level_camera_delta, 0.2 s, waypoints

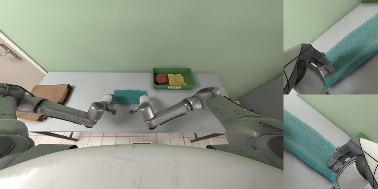R 5 668 335, 0 99 14, 0 -14 99, 49, tips 13 18 134, 25 84 135, 7 84 135, -11 85 131. L -220 667 339, 1 99 14, -6 14 -99, 51, tips 13 -17 134, 24 -84 135, 6 -84 135, -12 -84 132. Base. Head 0 57. Camera 1496, 0 84 54, 100 0 0

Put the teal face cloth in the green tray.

R499490500498498500501t500500500i500500500m500500500r500500500 L499491501498501501501t500500500i500500500m500500500r500500500 B500500500 E500500
